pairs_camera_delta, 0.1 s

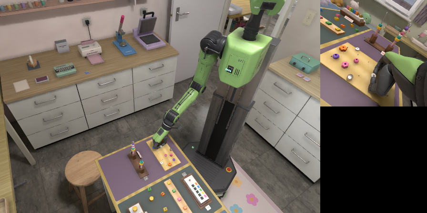R 2 259 1367, 2 77 64, -80 39 -45, 5, tips 17 32 106, 18 59 107, 7 44 74, -10 40 65. Base. Camera 1925, 5 -71 -70

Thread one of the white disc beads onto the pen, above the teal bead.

position x=+0 y=+0 z=+0 rotation rx=+0.1 ry=+0.0 rz=+0.2 grip=-5 thumb thumb_x=+1 thumb_y=+3 thumb_z=-1 index index_x=+1 index_y=-4 index_z=-2 middle middle_x=+0 middle_y=+0 middle_z=-3 ring ring_x=+0 ring_y=+0 ring_z=-3 | base forward=+0 left=+0 turn_left=+0.0
